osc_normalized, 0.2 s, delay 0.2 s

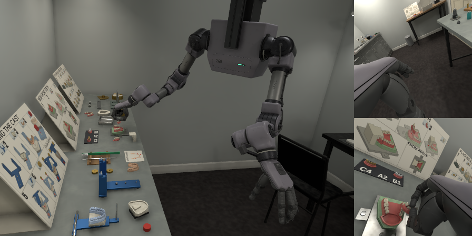R 343 -520 62, 7 -8 -99, 52 -85 11, 0, tips 15 37 108, 21 51 109, 5 43 69, -11 41 62, -27 39 55. L 573 426 121, 16 -2 -99, -34 -94 -4, 96, tips 15 12 123, 26 -105 124, 5 -106 125, -16 -106 122, -40 -102 103. Base. Camera 1264 561 596, -77 -55 -33, -61 79 9

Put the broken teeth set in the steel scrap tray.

[-0.041, -0.194, 0.002, -0.036, -0.080, -0.245, 1.00, 0.000, 0.000, 0.000, 0.000, 0.000, 0.000, 0.000, 0.000, 0.000, 0.000, 0.000, 0.000, 0.000, 0.000, 0.000, 0.000, 0.000, 0.000, 0.000, 0.000, 0.000, -1.00, 0.000, 0.000, 0.000, 0.000, 0.000, 0.000, 0.000, 0.000, 0.000, 0.000, 0.000, 0.000, 0.000, 0.000, 0.000, 0.000, 0.000, 0.000]
